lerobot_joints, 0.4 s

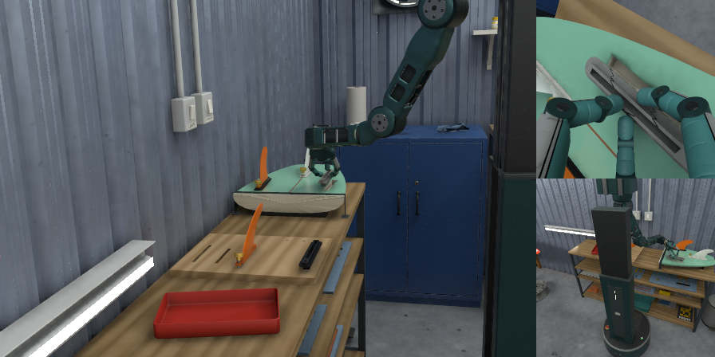R joints 27 22 60 -77 -66 -89, 435 -383 131, -4 -57 -82, 6 82 -58, 21, tips 0 -12 148, 19 11 153, -20 11 153. Torso joints 835. Base. Camera 202 1680 587, 21 -95 -22, -98 -20 -4
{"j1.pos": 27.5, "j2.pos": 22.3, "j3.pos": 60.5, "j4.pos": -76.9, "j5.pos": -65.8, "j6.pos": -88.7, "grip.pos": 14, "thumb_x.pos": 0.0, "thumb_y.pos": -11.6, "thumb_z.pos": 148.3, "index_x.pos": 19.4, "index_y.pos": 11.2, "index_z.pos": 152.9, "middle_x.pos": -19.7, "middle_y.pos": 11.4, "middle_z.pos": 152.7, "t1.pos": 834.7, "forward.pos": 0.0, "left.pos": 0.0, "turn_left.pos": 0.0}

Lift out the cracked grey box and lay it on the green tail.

{"j1.pos": 25.9, "j2.pos": 26.4, "j3.pos": 54.3, "j4.pos": -78.2, "j5.pos": -60.1, "j6.pos": -87.7, "grip.pos": 4, "thumb_x.pos": 0.0, "thumb_y.pos": -11.4, "thumb_z.pos": 148.2, "index_x.pos": 4.5, "index_y.pos": 3.3, "index_z.pos": 145.0, "middle_x.pos": -5.6, "middle_y.pos": 3.3, "middle_z.pos": 145.7, "t1.pos": 834.7, "forward.pos": 0.0, "left.pos": 0.0, "turn_left.pos": 0.0}
